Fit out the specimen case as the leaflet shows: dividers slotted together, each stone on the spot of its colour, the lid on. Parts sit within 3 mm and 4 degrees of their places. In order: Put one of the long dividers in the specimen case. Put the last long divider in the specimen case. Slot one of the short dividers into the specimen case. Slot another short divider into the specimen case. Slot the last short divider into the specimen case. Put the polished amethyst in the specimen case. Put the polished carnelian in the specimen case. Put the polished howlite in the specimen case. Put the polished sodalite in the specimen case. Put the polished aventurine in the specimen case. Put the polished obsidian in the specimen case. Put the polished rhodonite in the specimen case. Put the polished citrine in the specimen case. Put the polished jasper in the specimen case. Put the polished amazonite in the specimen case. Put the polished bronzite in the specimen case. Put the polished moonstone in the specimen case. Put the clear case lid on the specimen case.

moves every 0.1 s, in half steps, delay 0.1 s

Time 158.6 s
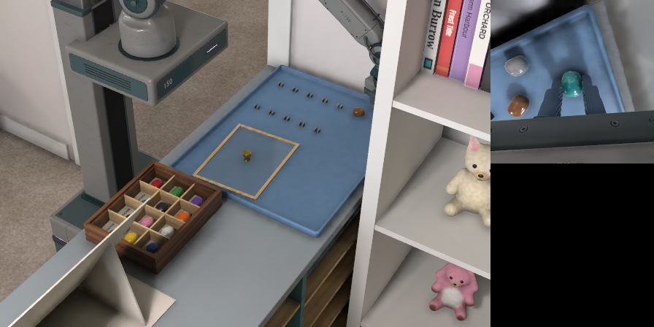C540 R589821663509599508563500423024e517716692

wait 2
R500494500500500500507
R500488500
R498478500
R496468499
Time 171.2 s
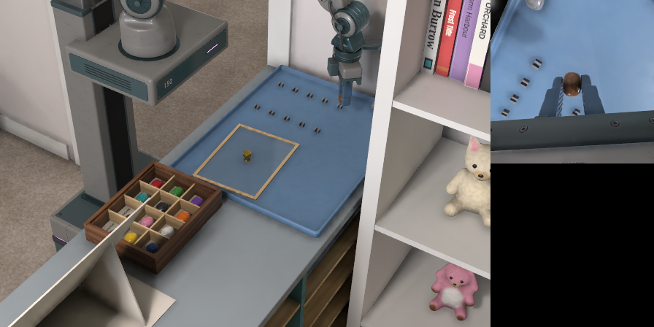C540 R556803662501600500519500402022e501689702

R406492434500482502500
R406498434500480502500
R406500434500480502500
R404500434500480500500
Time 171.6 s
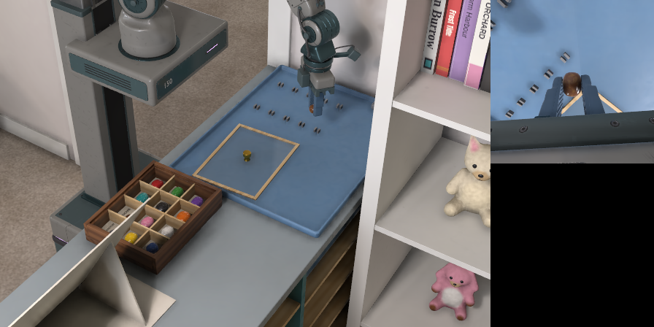C540 R535803647500600500533500406022e492684694

R406500436500480500500
R406500434500480500500
R406500434500482502500
R404498434500482502500
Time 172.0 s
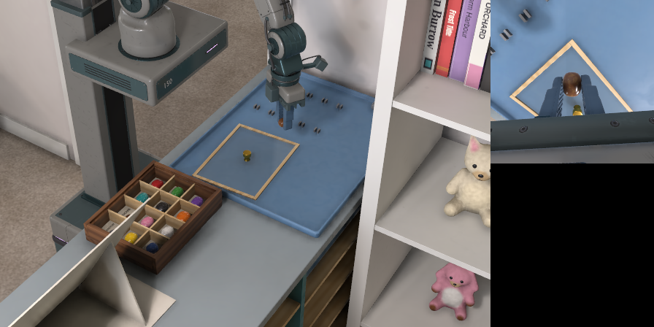C540 R518803635500600500545500411022e483681686

R404498436500480500500
R404500436500480500500
R406500434500480500500
R406500434500480502500
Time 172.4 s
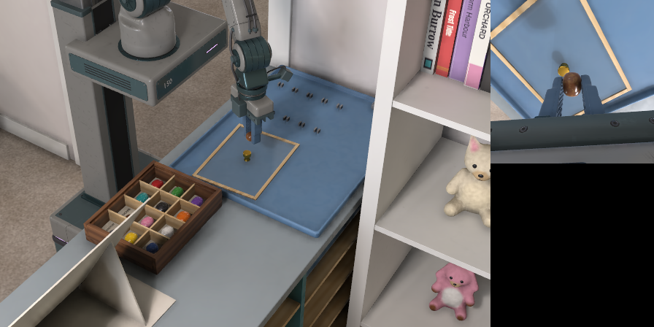C540 R499803622500600500557500418022e474680677

R404500434498482502500
R406500434498482500500
R406500434500480500500
R404500436500480500500
